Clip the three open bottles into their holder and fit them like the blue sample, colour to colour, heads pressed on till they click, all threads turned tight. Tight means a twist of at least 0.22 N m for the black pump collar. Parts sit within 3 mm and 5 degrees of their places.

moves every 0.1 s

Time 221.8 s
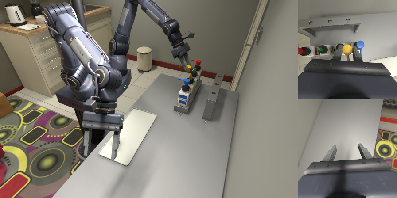C538 R464617329491578439401500514072e421544421 L557620473545583467441500420032e479540544

L525516516
L512518509
L503512504
L500505502500499500500
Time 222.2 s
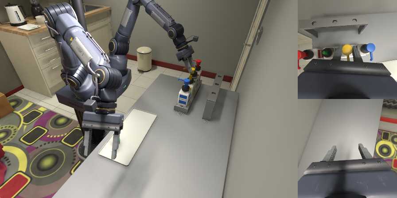C538 R464617329491578439401500514072e421544421 L562626477545583467441500419032e484542544

hold
hold
L499500500
hold
L498500500
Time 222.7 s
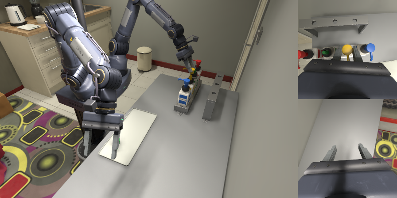C538 R464617329491578439401500514072e421544421 L562626476545583467441500419032e484542543

L498501499
hold
hold
hold
L500504502
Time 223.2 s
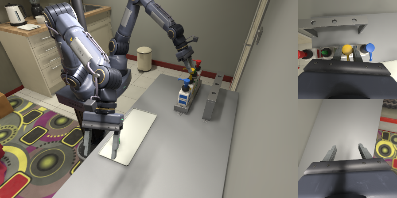C538 R464617329491578439401500514072e421544421 L562626476545583467441500419032e484542543

L501508502
L501509502
L500508501
L499509501
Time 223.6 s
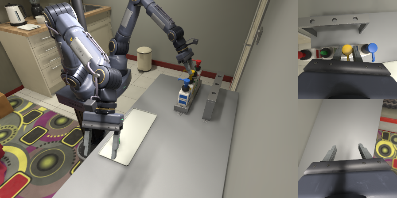C538 R464617329491578439401500514072e421544421 L562630476545583467441500419032e485543542

L499512501
L499515501
L499516501
hold
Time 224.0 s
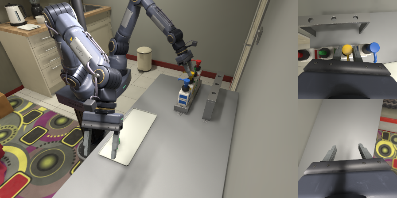C538 R464617329491578439401500514072e421544421 L562632476547582466441500419032e486543541

L499510502
L499505502
L499499502
L499498502
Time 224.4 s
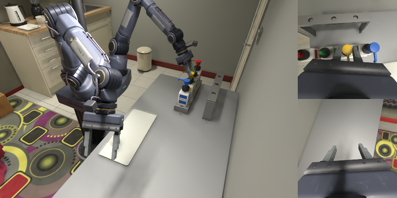C538 R464617329491579439401500514072e421544421 L562632476545583467441500419032e486544541

hold
hold
hold
L499498501500500499516
hold
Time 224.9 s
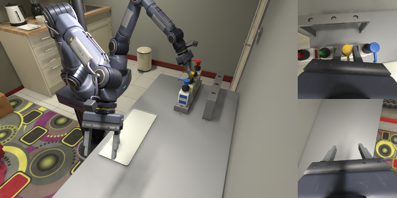C538 R464617329491578439401500514072e421544421 L562632476545583467441500419032e486544541

hold
hold
hold
hold
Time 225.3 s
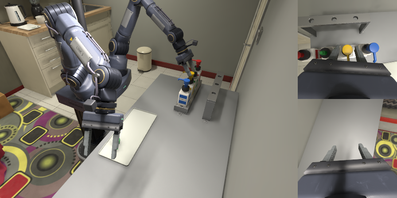C538 R464617329491578439401500514072e421543421 L562631476546582467441500419048e485543541

R500501501500499500500 L499500501
R501503504500493500500 L499493502
R501506508501486500478 L500484505
R502510513501477500500 L504481520500496500500
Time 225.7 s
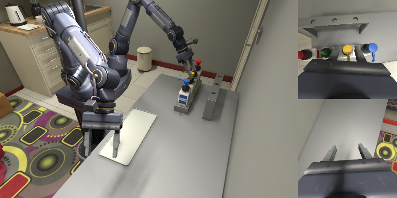C538 R464618330497579439400499504072e418543421 L563628477546583467441500419048e484543543

R504513517501469500500 L508483537500491500500
R504514520502466500500 L510488546500489500500
R504515521502465500500 L511492549500489500500
R504514519501467500500 L511494546500490501500
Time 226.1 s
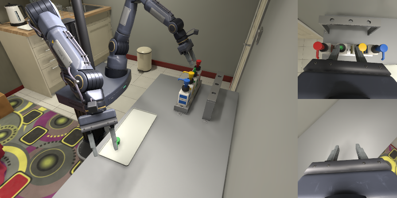C538 R466624338526580446410499456050e405541422 L567622495550583474454500411048e479541551

R503513518501469500500 L510495543500491500500
R502512518501471500500e482504493 L509496541500491500500
R502512518501471501500e483506491 L508496541500491500500
R501513519501469501500 L509495542500490500500
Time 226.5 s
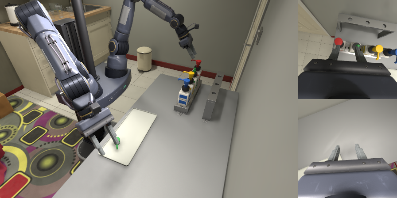C538 R467629345545581463437500422050e397543419 L571619513553583481466500406048e476540557

R502514521501466501500 L510494546500489500500
R502515523501463501500 L511494550500489500500
R500516525500462501500 L512495553500488500500
R499516525500462501500 L511496552500488500500
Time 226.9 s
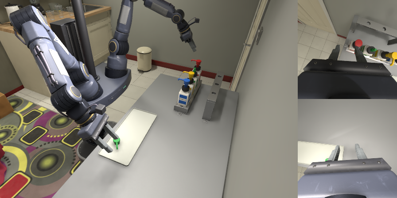C538 R468636355556582492485500401050e396546413 L576617534555583490482500402048e474540561

R499516524500462501500 L510497549501489500500
R498516523500463501500 L510499547501489500500
R497516523500463501500 L508502536500492499500
R496516523499463501500 L505506525500495499500
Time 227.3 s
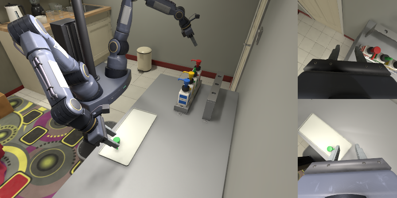C538 R468642365551583523540500409050e397552404 L580616553556583498497500400048e474541563

R496516523499463501500 L502505513500497500500
R495516522499463502500
R495516521499463501500
R494517522499462501500
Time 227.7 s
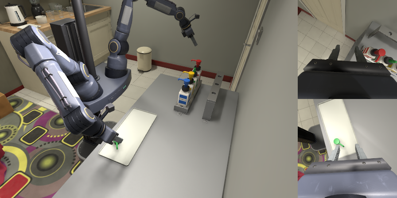C538 R466649374530584545583500444050e402558396 L581617556556583500500500400048e475541563

R494517521499463501500
R494517520499463501500
R494517519499464500500
R494518519499463500500
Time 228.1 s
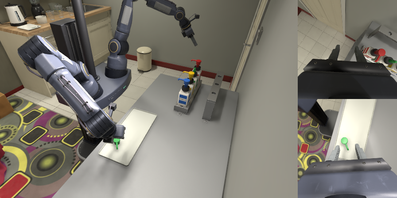C538 R463656383502585552600500496050e409564391 L581617556556583500500500400048e475541563

R494519517498464500500
R495518515498467499500
R496517513499473499500
R497514508499482500500
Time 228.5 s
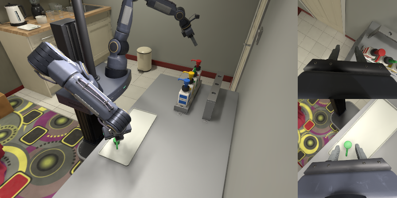C538 R461664389478586545590500544050e415568388 L581617556556583500500500400048e475541563

R498509504500490500500
R499504502
hold
hold
hold
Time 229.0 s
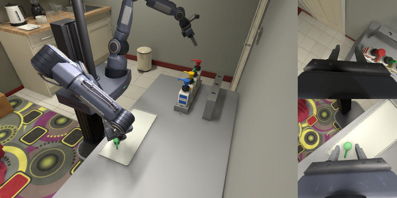C538 R461666390474586543586500551050e417569388 L581617556556583500500500400048e475541563

L499501501
R499501500
L499501501
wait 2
R498507504
R496514507
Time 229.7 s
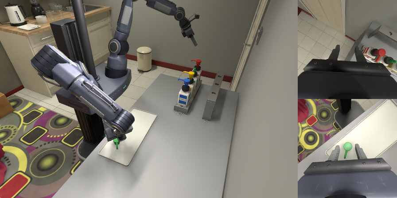C538 R461668391474586543586500551050e417570387 L581617556556583500500500400048e475541563

R496520507
R497521504499500500490e502511492
R499517502e502510493
R499511501500500500460
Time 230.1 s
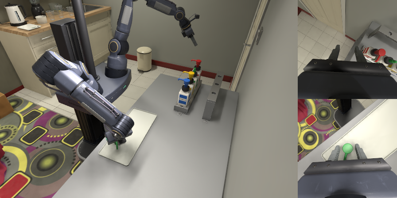C538 R460676392474586543586500551050e418574385 L581617556556583500500500400048e475541563

R499506501500500500460
R499502500500500500460
R500501501500500500467
R500499501
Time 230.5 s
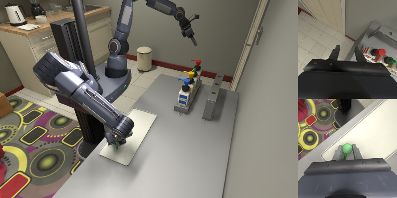C538 R460676393474586543586501551032e419575384 L581617556556583500500500400048e475541563

R500491501
R500480501
R502467504500502499500
R507458509500504499500
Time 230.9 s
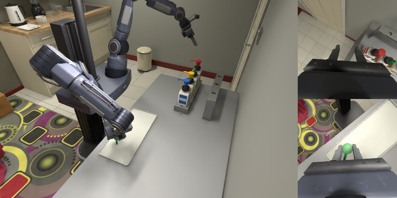C538 R461665394475587543587500550032e416570387 L581617556556583500500500400048e475541563

R514455515500508500500
R521458522500512501500
R528465528501516500500
R532472532501518500500
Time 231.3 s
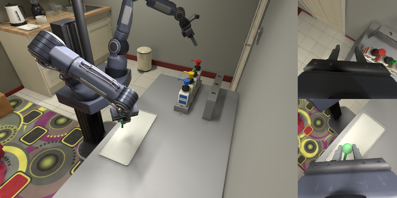C538 R471648404484587547595500532032e415561395 L581617556556583500500500400048e475541563

R535479535500520500500
R538483538500522499500
R538485538500522499500
R539486537500522499500
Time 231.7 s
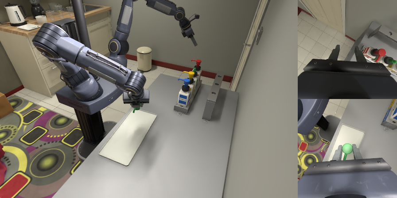C538 R488641420500587550600500501032e417556400 L581617556556583500500500400048e475541563

R539487537500522500500
R539487537501522500500
R538487536501522499500
R538487536500522499500
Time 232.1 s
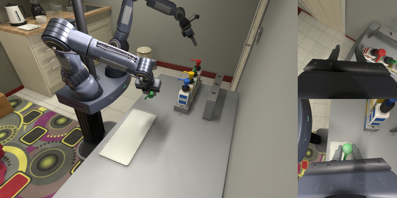C538 R505635436516586548595501468032e423553405 L581617556556583500500500400048e475541563

R538486535500522499500
R539486535500523499500
R538487535500522499500
R538487536500522499500
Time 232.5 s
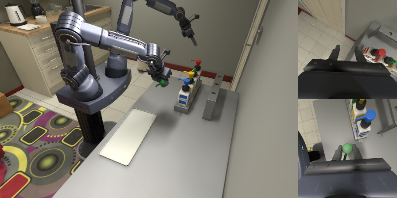C538 R522629451531586540579500439032e430551413 L581617556556583500500500400048e475541563

R538486535500522500500
R537486534500522500500
R537487533499522499500
R537487533499522499500
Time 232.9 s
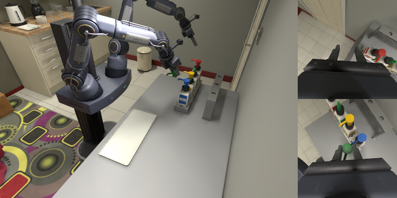C538 R538623466542587527555500417032e441548427 L581617556556583500500500400048e475541563

R537486534500522499500
R537486534500523499500
R536487534500523499500
R536489533500522500500
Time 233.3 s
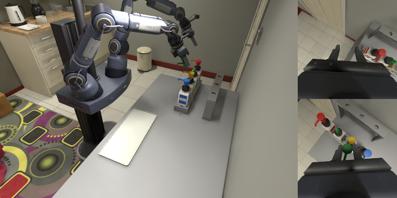C538 R555617482549586512525500403032e452550447 L581617556556583500500500400048e475541563

R536494532500522500500
R536500533500522499500
R530513528500519499500
R524525523500516499500
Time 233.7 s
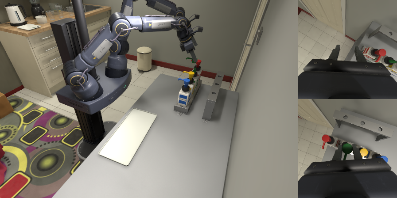C538 R569619495550587497495500400032e465562468 L581617556556583500500500400048e475541563

R514528513500509499500
R504523505500503499500
R499512499
R498504499500500500500
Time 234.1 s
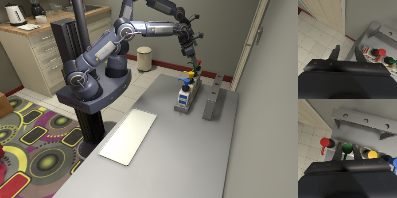C538 R572627497551586494490499401032e469569474 L581617556556583500500500400048e475541563

hold
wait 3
R498500499
R498500498
hold
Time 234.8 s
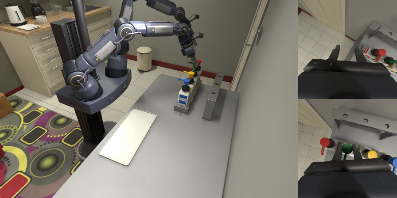C538 R572627497550586494489499401032e469569473 L581617556556583500500500400048e475541563

hold
hold
R498504500
R498507500
R498508499
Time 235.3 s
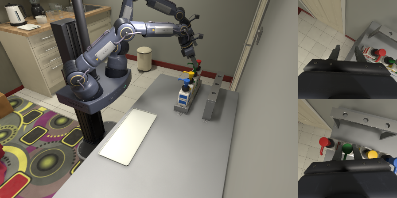C538 R572628497550586494489499401032e469569473 L581617556556583500500500400048e475541563

R498507499
R498509499
R498512499
R498515499
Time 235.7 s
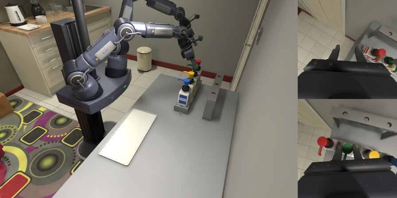C538 R572631497551586494489500401032e469569474 L581617556556583500500500400048e475541563

R498516499
R498516499
R498510499
R498505499
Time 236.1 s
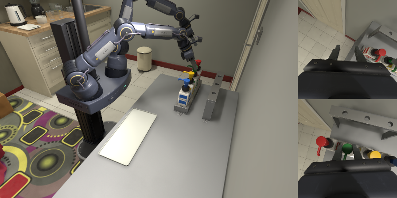C538 R572632497552585494489500401032e469569474 L581617556556583500500500400048e475541562

R498499499
R497498499
hold
hold
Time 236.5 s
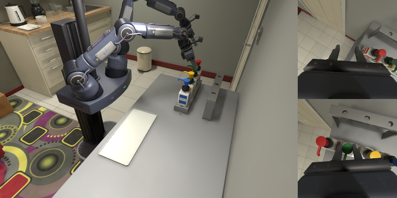C538 R572632497550586494489500401032e469570474 L581617556556583500500500400048e475541563

hold
R498498500500500500516
hold
hold
hold
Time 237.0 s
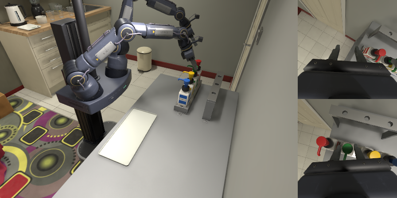C538 R572631497550586494489500401048e469570474 L581617556556583500500500400048e475541563

hold
hold
R498500499
R498491499
R495482501
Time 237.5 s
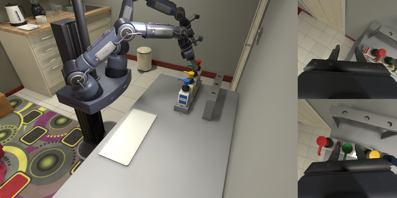C538 R572630497550586494489499401048e469569473 L581617556556583500500500400048e475541563

R483475507500500499500
R470474514500500498500
R461475518500500497500 L498500500
R458479519
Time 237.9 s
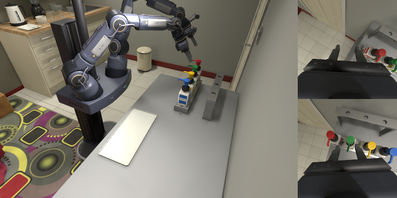C538 R561619502553585494490500401048e459558474 L581617556556583500500500400048e475541563

R457482520500500498500
R461487518500500498500
R469494514500500498500
R479501509
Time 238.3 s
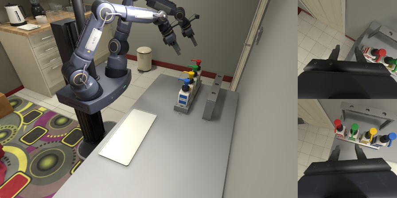C538 R545613510556583495490500401048e445549476 L581617556556583500500500400048e475541563

R490503504
hold
hold
R498501500
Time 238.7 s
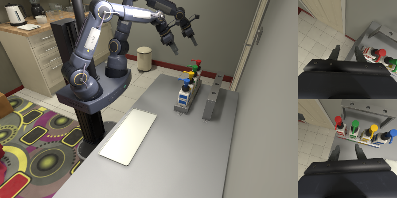C538 R543614511555583494490500401048e444548477 L581617556556583500500500400048e475541562

hold
hold
hold
hold
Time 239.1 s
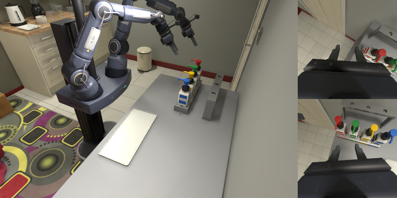C538 R543614511555583494490500401048e444548477 L581617556556583500500500400048e475541563

hold
hold
hold
hold
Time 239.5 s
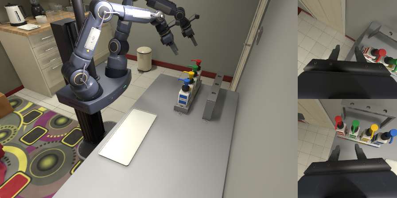C538 R543614511555583494490500401048e444548477 L581617556556583500500500400048e475541563

done
